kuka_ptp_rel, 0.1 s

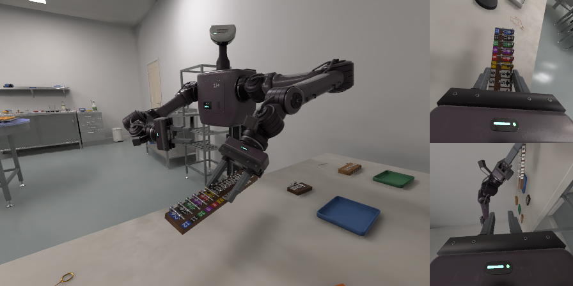R joints 58 13 -64 76 -44 41 136, 455 206 174, -34 94 1, -5 -1 -100, 29. L joints 37 97 -51 110 -29 -3 -64, 547 438 89, 72 -12 -68, 10 -96 28, 49. Torso joints 680. Camera 849 722 295, -69 -69 -23, -70 71 -2

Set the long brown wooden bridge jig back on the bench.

R: PTP_REL {A1 0.00, A2 0.69, A3 0.23, A4 0.28, A5 -0.34, A6 0.41, A7 -0.07}
L: PTP_REL {A1 0.65, A2 -3.87, A3 1.31, A4 -0.75, A5 -3.39, A6 -5.74, A7 2.01}
L: GRIP(39.5)
